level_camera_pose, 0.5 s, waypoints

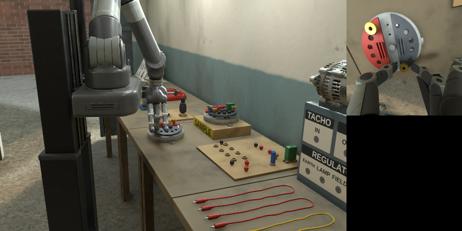R -79 469 1430, 0 100 0, 13 -1 -99, 34, tips 0 -29 176, 30 121 160, 0 28 178, -30 124 158. Base. Camera 1353, 0 29 96, 100 1 0
R480617607500600500513499401034t500500500i500500500m500500500r500500500 B500500500

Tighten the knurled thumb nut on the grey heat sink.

R486616598500600500518500402034i500503496m500501500
